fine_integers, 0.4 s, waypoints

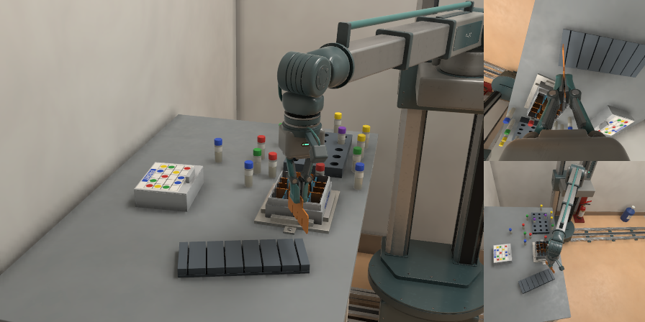R 903 -365 129, 0 0 -100, 48 -88 0, 1. Base. Camera 1866 -237 635, -88 -22 -41, -24 97 0
90327,-36540,12861,30424,7755,12,127,0,0,0

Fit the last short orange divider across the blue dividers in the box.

82235,-37837,13365,26677,16568,-15,0,1,0,0
